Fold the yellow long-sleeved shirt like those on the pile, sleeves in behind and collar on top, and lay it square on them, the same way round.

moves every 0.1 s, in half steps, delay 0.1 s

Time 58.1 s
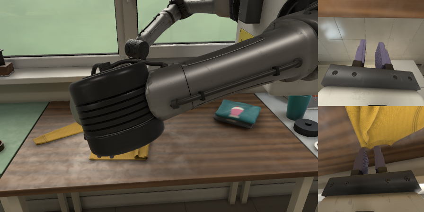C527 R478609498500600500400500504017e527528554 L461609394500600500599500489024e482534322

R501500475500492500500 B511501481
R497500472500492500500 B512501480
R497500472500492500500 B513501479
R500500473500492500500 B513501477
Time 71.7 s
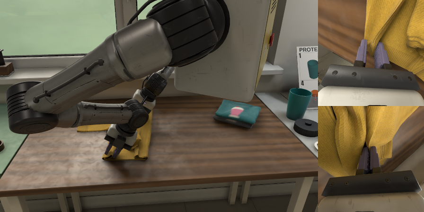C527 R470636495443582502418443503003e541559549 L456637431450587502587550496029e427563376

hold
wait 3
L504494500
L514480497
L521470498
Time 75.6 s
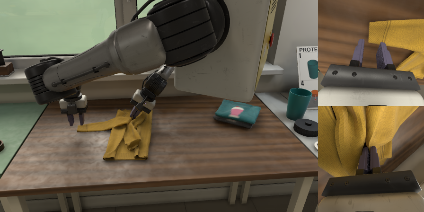C527 R470636495443582502418443503003e541559549 L417633474500600500599500511030e432557399

L513520512500488500500
L509522509500488500500
L504524504
L501524502
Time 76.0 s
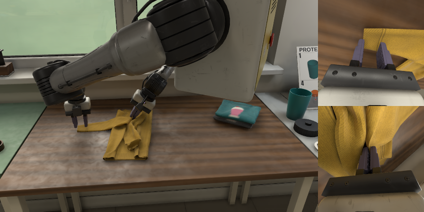C527 R470636495443582502418443503003e541559549 L419637476500600500598500518030e435560402

L500524500
L500522500501498502500
L500514500
L500504500500500500500
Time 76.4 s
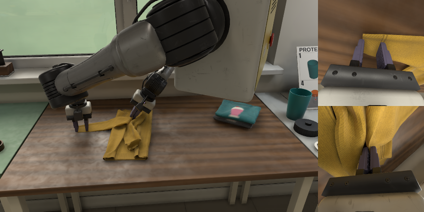C527 R470636495443582502418443503003e541559549 L418641476500600500598500519030e437562404

hold
hold
L504504500500500500490
L509504500
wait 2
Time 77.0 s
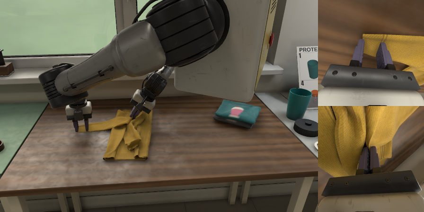C527 R469636495443582502418443503003e541559549 L419641476499600500598500519030e437562403

hold
hold
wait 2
L506504499499500498490
L509504500
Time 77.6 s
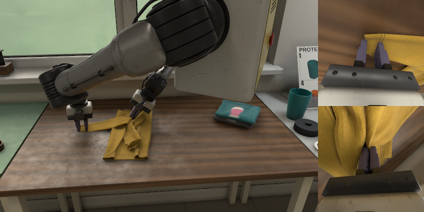C527 R470636495443582502418443503003e541559549 L419641477500600500598500519020e437562404

hold
L506506499500500500500
hold
hold
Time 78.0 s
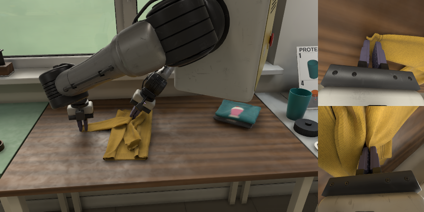C527 R469636495443582502418443503003e541559549 L420641477500600500598500519011e437562404

hold
hold
L504504498500500500495
L506504499500500500495
L506506499499500498495
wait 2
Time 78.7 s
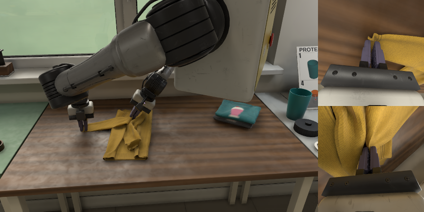C527 R470636495443582502418443503003e541559549 L421641477500600500598500519004e437562404

hold
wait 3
L508484494501508502500e483484484
L516462487504514503500e467474470
L517446485506518504500e462468459
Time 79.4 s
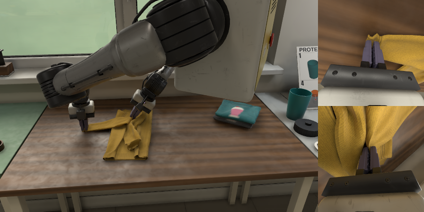C527 R470636495443582502418443503003e541559549 L422637476499600501599501514004e434559401

L517444485506520504500e465470462
L520452486506522504500e470472463
L523460484506524504500
L523468484506526504500
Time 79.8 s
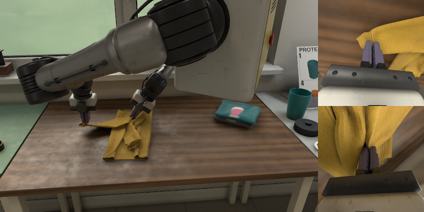C527 R470636495443582502418443503003e541559549 L426628473497600506600503500004e428555394

L522474482505526506500
L524478481506526508500
L526478480506528508500
L526480480506530508500
